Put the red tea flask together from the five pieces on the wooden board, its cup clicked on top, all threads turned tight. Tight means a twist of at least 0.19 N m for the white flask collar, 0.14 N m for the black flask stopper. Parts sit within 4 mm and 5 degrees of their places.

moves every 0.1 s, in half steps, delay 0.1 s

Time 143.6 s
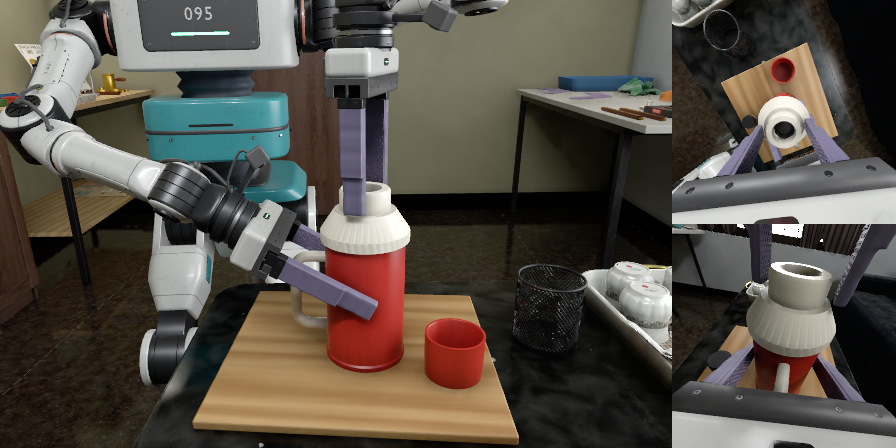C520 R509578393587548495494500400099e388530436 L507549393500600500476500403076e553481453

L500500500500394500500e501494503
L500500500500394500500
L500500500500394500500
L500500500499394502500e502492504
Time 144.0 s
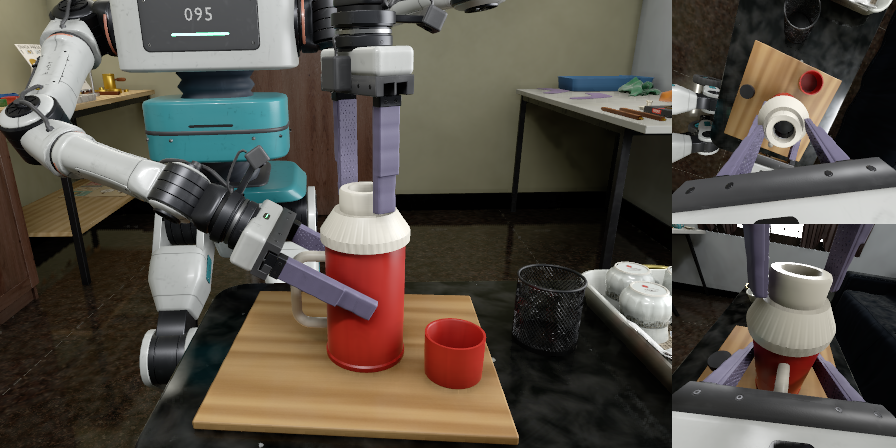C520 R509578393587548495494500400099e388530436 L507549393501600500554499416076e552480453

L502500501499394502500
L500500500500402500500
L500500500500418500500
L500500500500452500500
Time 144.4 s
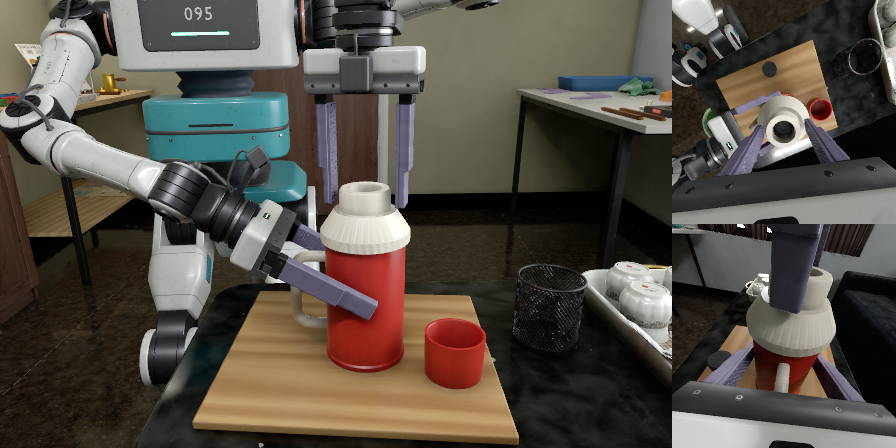C520 R509578393587548495494500400099e388530436 L507549393501600500597499477076e552479453

L500500500500484500500
hold
L500500500500500500476
hold
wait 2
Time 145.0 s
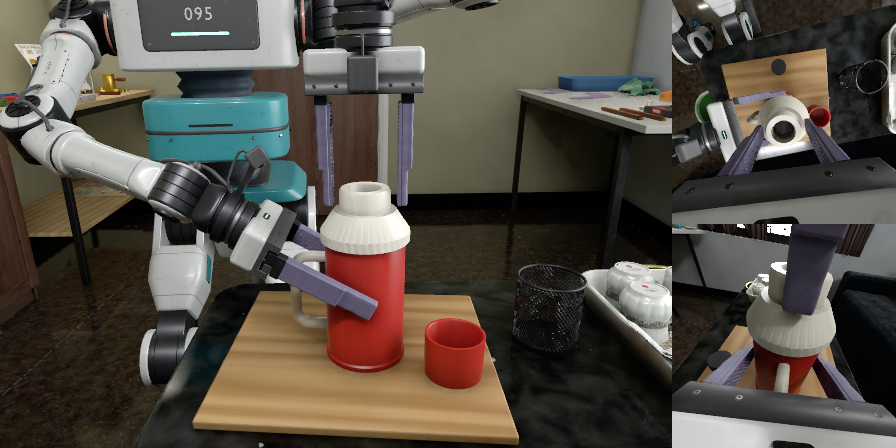C520 R509578393587548495494500400099e388530436 L507549393501600500600499491076e552479453

hold
hold
L500500500500504500500
L500500500500528500500e498496499
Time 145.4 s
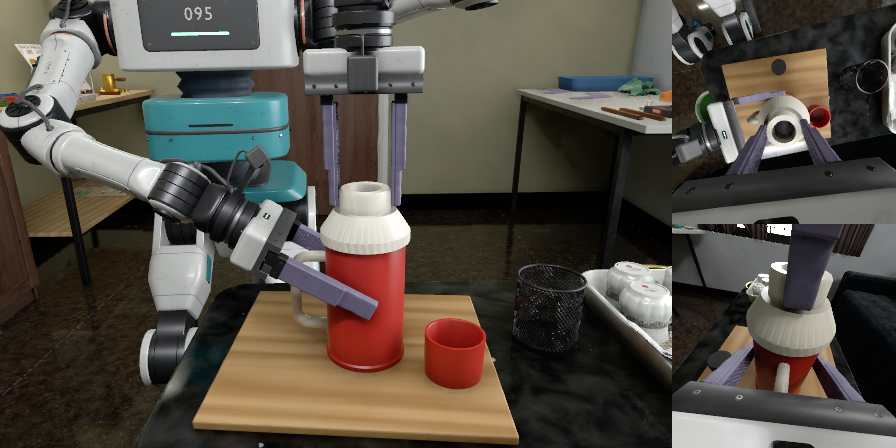C520 R509578393587548495494500400099e388530436 L507549393501600500600499491061e552479453

L500500500500554500500
L500500500500580500500
L500500500500598500500e502504501
L500500500500604500500
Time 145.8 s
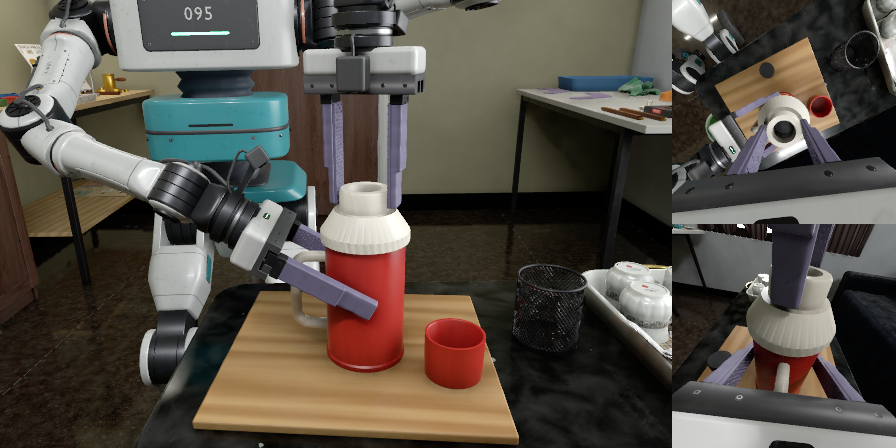C520 R509578393587548495494500400099e388530436 L507549393501600500589499454061e552480453

L500500500501606498500
L500500500501606498500e500502500
L502500501501606498500
L502500501501606498500
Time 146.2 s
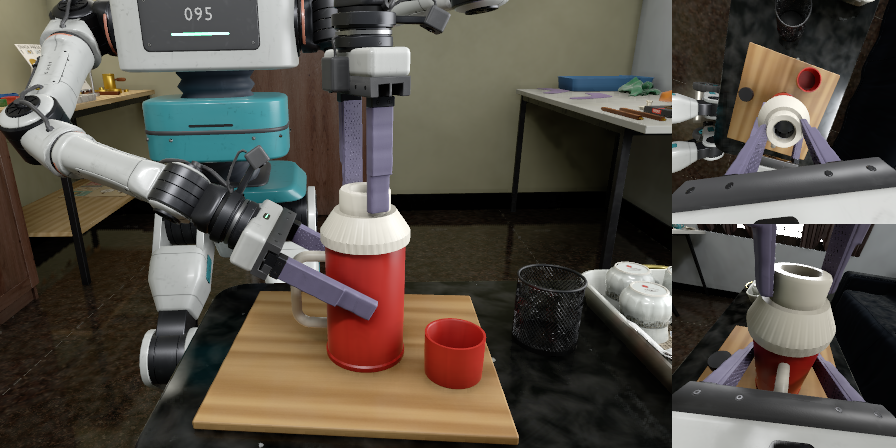C520 R509578393587548495494500400099e388530436 L507549393500600499528499404061e553481453

L501500498501606498500e500502500
L501500498501606498500
L500500500501606498500
L502500501501608498500e500502500
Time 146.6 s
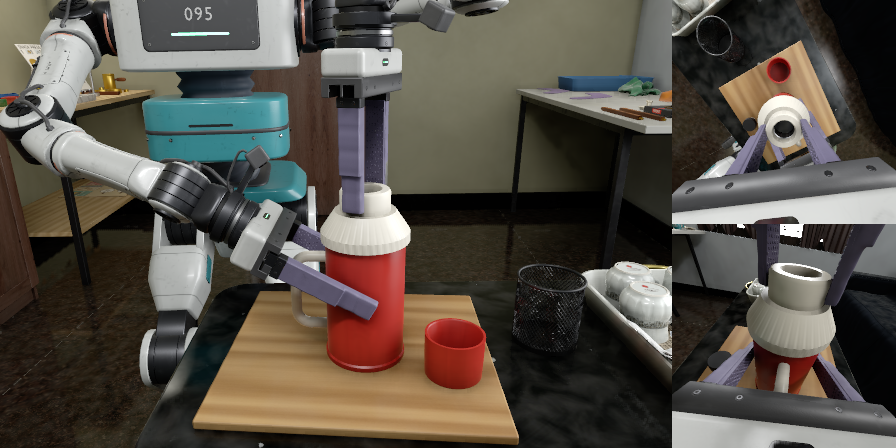C520 R509578393587548495494500400099e388530436 L507549393500600500449500414061e553482453

L502500501501608498500
L501500498501606498500
L501500498499604497500e498498499
L500500500499596497500
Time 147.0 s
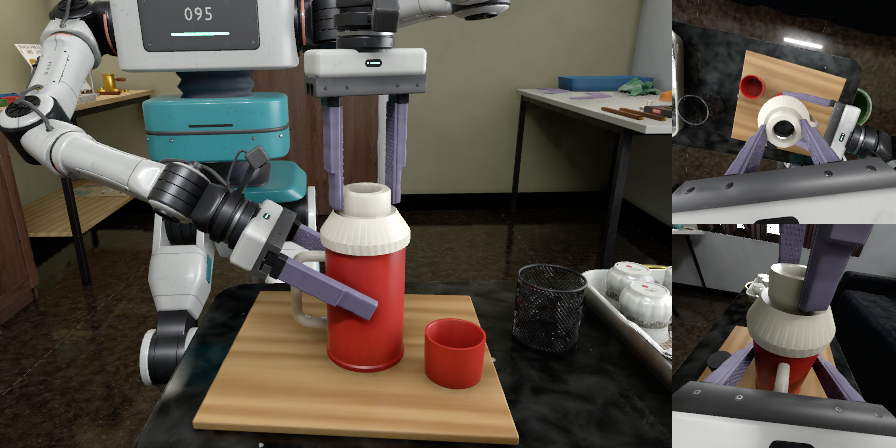C520 R509578393587548495494500400099e388530436 L507549393500600500402500479061e553483453

L500500500499584497515
L501500498499550497500
L501500498499516497500
hold
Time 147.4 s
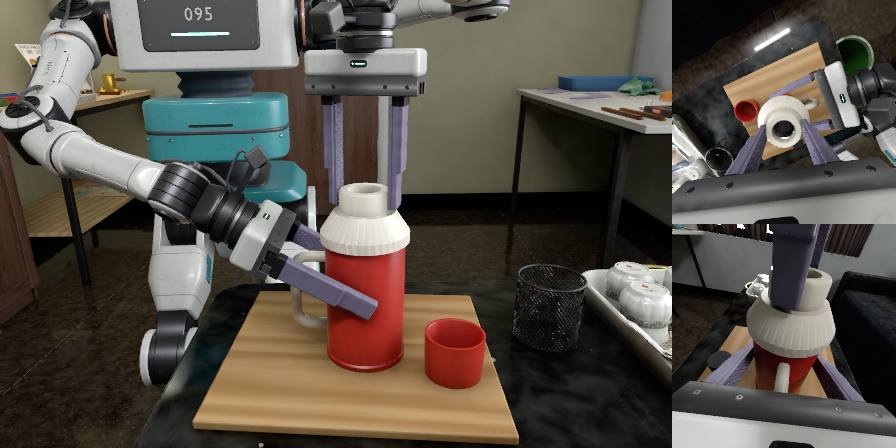C520 R509578393588548495494500400099e388530436 L507549393500600500407500536061e553483453

hold
hold
L500500500500496500500
L500500500500474500500
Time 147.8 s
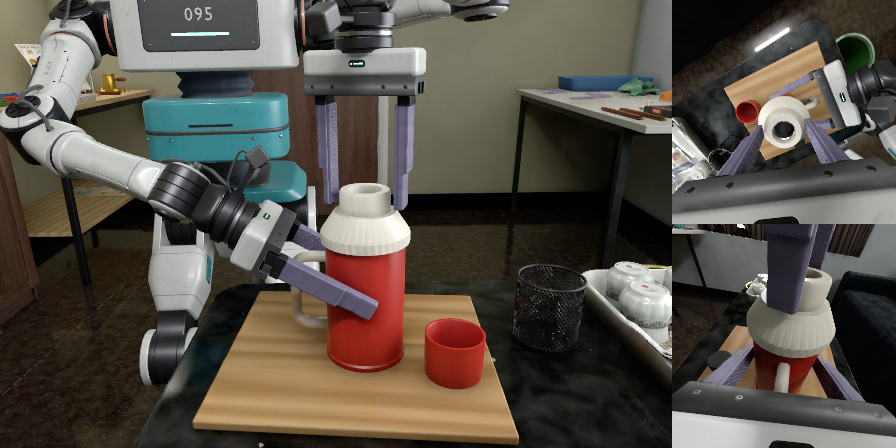C520 R509578393587548495494500400099e388530436 L507549393501600500407501537076e553483452

L500500500500446500500
L500500500500420500500e498494499
L500500500500402500500
L500500500500394500500
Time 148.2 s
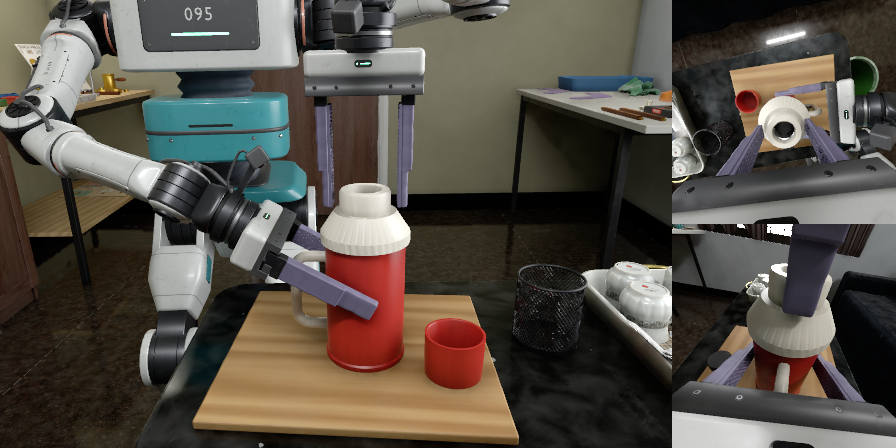C520 R509578393587548495494500400099e388530436 L507549393501600500400501500076e553483452

L502500501500394500500e502494504
L500500500498394499500
L499500502498394499500
L499500502499394502500e498494499
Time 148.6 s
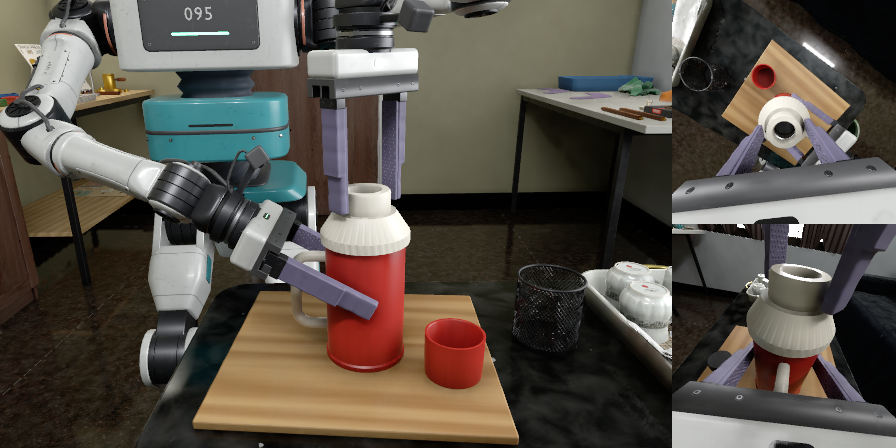C520 R509578393587548495494500400099e388530436 L507549393501600500431501427076e553482452

L500500500499392502500
L500500500500394500500
L500500500500394500500e497492498
L500500500500394500500
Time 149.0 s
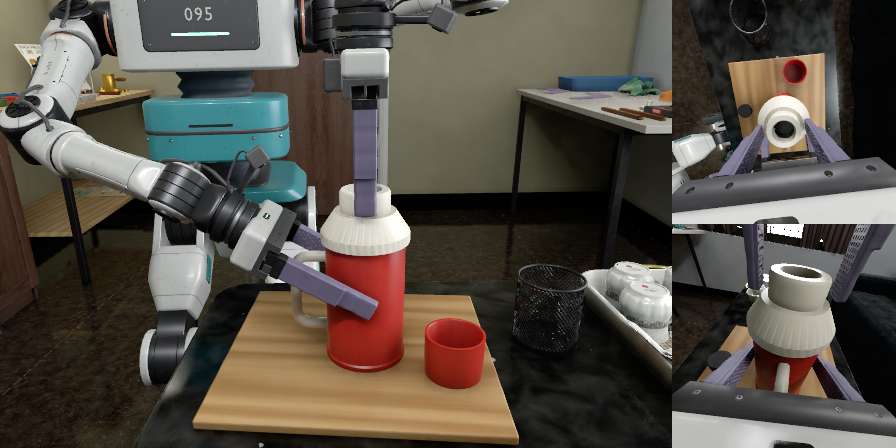C520 R509578393587548495494500400099e388530436 L507549393501600500506500400076e553481453

L500498500500394500500
L500500500500394500500e501494503
L500500500500394500500
L500500500500402500500
